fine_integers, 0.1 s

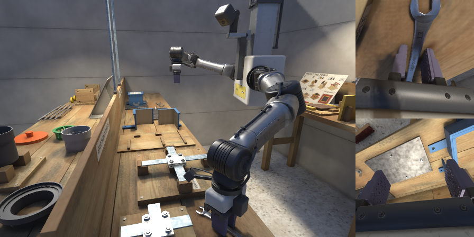R 483 -84 263, 0 0 -100, 0 100 0, 94. L 355 822 13, 0 0 -100, -72 -69 0, 26. Base. Camera 462 1196 394, 1 -96 -29, -100 -1 0
48322,-8409,26334,6,31413,-6,9400,35515,82172,1345,-28863,12335,-6,2637,0,0,0

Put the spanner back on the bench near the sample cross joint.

48325,-8411,26340,6,31412,-6,9400,35465,82170,2945,-28863,12337,-5,2637,3,-22,-4
